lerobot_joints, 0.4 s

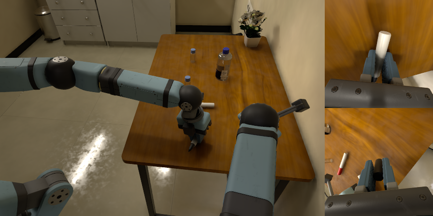R joints 87 51 -89 83 -100 49 -135, 786 -360 151, 60 25 -76, -6 -94 -35, 17. L joints 80 -20 -89 33 79 -74 77, 711 -203 25, 13 -12 -98, 39 -91 16, 17. Torso joints 140. Camera 346 -556 642, 40 60 -69, 80 -59 -5
{"right_j1.pos": 87.3, "right_j2.pos": 50.6, "right_j3.pos": -89.0, "right_j4.pos": 82.5, "right_j5.pos": -99.9, "right_j6.pos": 49.1, "right_j7.pos": -134.9, "right_grip.pos": 18, "left_j1.pos": 79.8, "left_j2.pos": -19.9, "left_j3.pos": -88.9, "left_j4.pos": 32.6, "left_j5.pos": 78.8, "left_j6.pos": -74.2, "left_j7.pos": 76.9, "left_grip.pos": 18, "t1.pos": 140.1}

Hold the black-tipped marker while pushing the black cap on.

{"right_j1.pos": 87.1, "right_j2.pos": 56.8, "right_j3.pos": -90.7, "right_j4.pos": 100.3, "right_j5.pos": -114.2, "right_j6.pos": 41.5, "right_j7.pos": -118.4, "right_grip.pos": 0, "left_j1.pos": 81.9, "left_j2.pos": -17.3, "left_j3.pos": -84.0, "left_j4.pos": 32.7, "left_j5.pos": 88.1, "left_j6.pos": -79.1, "left_j7.pos": 77.6, "left_grip.pos": 0, "t1.pos": 134.1}
